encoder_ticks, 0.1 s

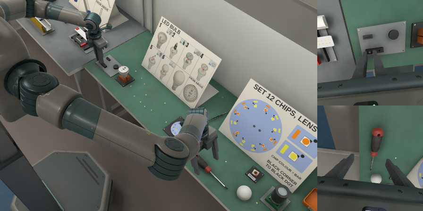R joints 73 70 -105 97 -119 73 -50, 498 -609 71, -2 -36 -93, 100 -5 0, 100. L joints 51 42 -73 103 -120 86 57, 543 236 40, 0 0 -100, -1 -100 0, 18. Torso joints 792. Base. Camera -62 -924 1277, 41 45 -79, 74 -67 0
2877,2849,853,3148,694,2874,1483,100,2626,2528,1213,3222,684,3025,2696,18,792,0,0,2048

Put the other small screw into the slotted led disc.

2877,2849,853,3148,694,2874,1483,100,2618,2526,1210,3213,675,3015,2692,18,792,0,0,2048
